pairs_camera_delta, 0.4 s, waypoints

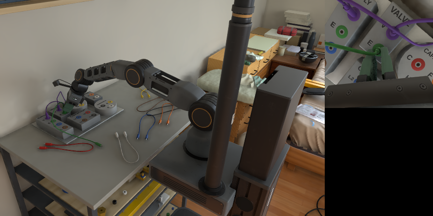R -468 1 1357, -54 78 31, -25 -50 83, 12. Base. Camera 772, 4 -86 -50

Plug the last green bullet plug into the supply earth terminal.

position x=+1 y=-7 z=-4 rotation rx=-0.2 ry=-0.3 rz=+0.4 grip=+14 | base forward=+0 left=+0 turn_left=+0.0
